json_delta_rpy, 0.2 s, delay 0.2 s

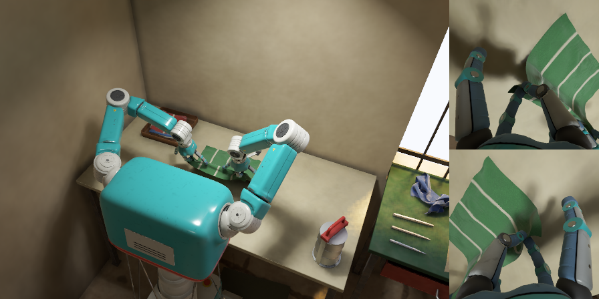R 424 -117 94, 26 -1 -97, -96 -6 -26, 0, tips 0 -4 123, 75 0 122, 0 7 123, -83 0 119. L 406 123 101, 26 -1 -97, 97 0 26, 0, tips 0 4 124, 75 0 122, 0 -4 124, -76 0 122. Base. Camera -716 -553 1460, 64 29 -71, 41 -91 0

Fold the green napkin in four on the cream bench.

{"right": {"position": {"x": -2.4, "y": 0.3, "z": -2.7}}, "left": {"position": {"x": -2.4, "y": 0.2, "z": -2.8}}}
